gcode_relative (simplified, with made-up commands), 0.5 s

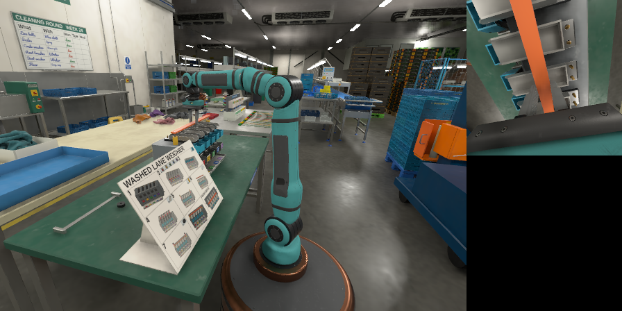R 564 355 272, 2 1 -100, 48 88 1, 25. Base. Camera -708 437 531, 91 -23 -34, -24 -97 2

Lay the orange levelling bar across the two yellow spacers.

G91 G1 X2.1 Y-0.2 Z-12.1 A0.1 B0.7 C0.0 S15.3
